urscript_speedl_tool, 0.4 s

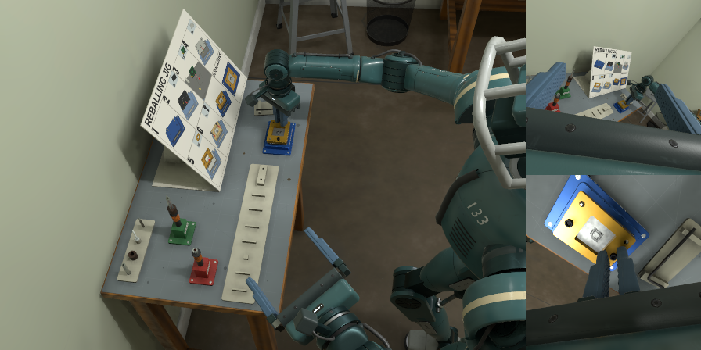R -55 1193 1020, -1 100 -1, -70 0 72, 11. L -40 794 390, -54 7 84, 79 -30 53, 110. Base. Camera 1240, -7 82 57, 100 9 0

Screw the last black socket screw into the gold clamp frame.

speedl(in_tool([0.000, -0.001, 0.000, 0.01, 0.01, -2.22]), a=5) # right
rq_move(229) # right
speedl(in_tool([0.000, 0.000, 0.000, 0.00, 0.00, 0.00]), a=5) # left
rq_move(0) # left
set_base([0.000, 0.000, 0.000])
